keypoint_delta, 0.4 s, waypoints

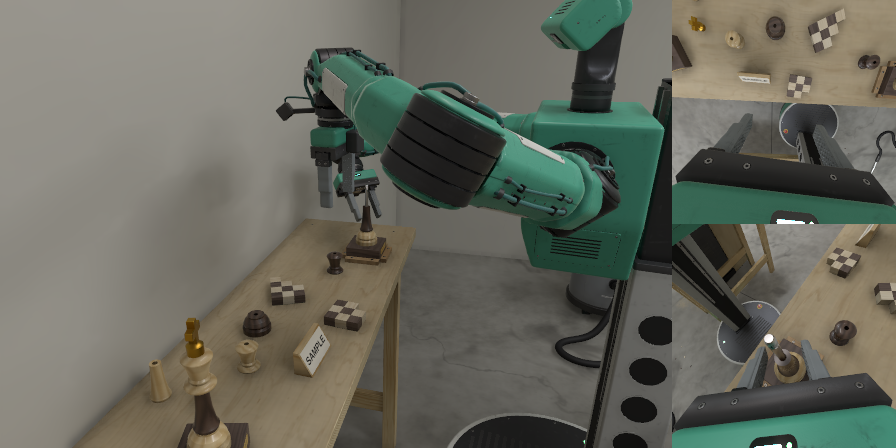R 73 435 1203, 29 71 -65, -92 1 -40, 47. L -2 260 837, 0 100 0, 41 0 91, 85. Camera 553, -1 36 93, 100 2 0

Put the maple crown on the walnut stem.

R498494506505501502497501498 L495502500505499488505500508
